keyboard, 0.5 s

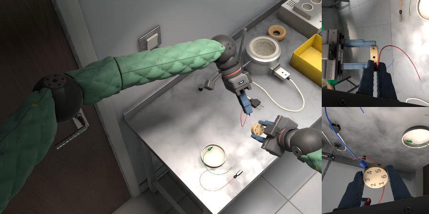R 255 1006 533, -41 70 59, -51 36 -78, 39. L 216 958 582, 39 71 -59, -18 69 71, 7. Camera 1190, -5 85 53, 100 6 0

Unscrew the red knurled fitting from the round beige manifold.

R> x10 L> a24 f6 i17 e38 l22 x7
